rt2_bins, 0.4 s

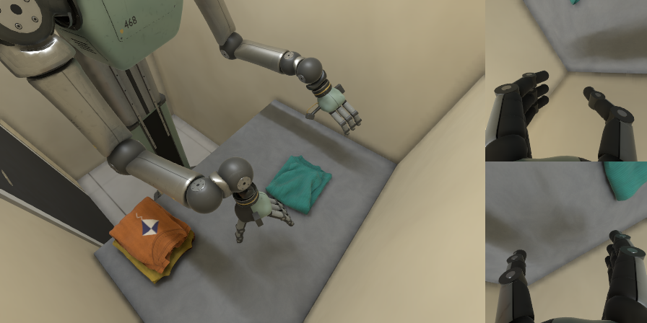R 562 -191 141, 34 0 -94, 60 77 22, 126, tips 0 -76 145, 23 74 147, 0 74 146, -23 74 147. L 646 268 188, 71 6 -70, -55 66 -51, 56, tips 0 38 145, 23 -36 147, 0 -36 146, -23 -36 146. Base. Camera 632 -406 785, -30 49 -82, 86 51 -2

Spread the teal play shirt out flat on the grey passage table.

0 128 131 128 127 128 128 0 128 128 128 128 128 128 128 128 128 128 128 128 128 131 127 127 128 128 142 128 128 128 128 128 128 128 128 128 128 128 128 128 129 128
